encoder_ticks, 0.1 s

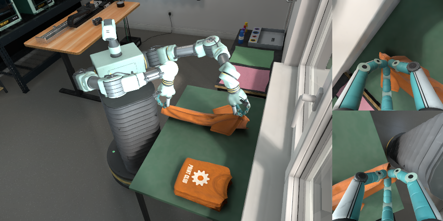R joints 111 -14 -92 85 -103 118 65, 341 137 189, -8 -20 -98, -99 12 6, 2, tips 0 -10 144, 8 3 144, -8 5 144. L joints 117 50 -117 77 -121 97 -71, 604 457 189, 24 25 -94, 42 -90 -13, 0, tips 0 9 144, 6 -5 144, -4 -5 143. Torso joints 247. Base. Camera 1298 -212 1094, -69 26 -68, 42 90 -9
3309,1886,1003,3012,877,3388,2785,2,0,-10,144,8,3,144,-8,5,144,3377,2615,714,2927,674,3150,1245,0,0,9,144,6,-5,144,-4,-5,143,247,0,0,2048

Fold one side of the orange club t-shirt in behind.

3362,1894,995,3001,889,3418,2712,8,0,5,135,-14,-8,128,13,-8,128,3416,2631,714,2945,671,3180,1264,10,0,-7,134,-14,8,128,13,8,128,247,0,0,2048
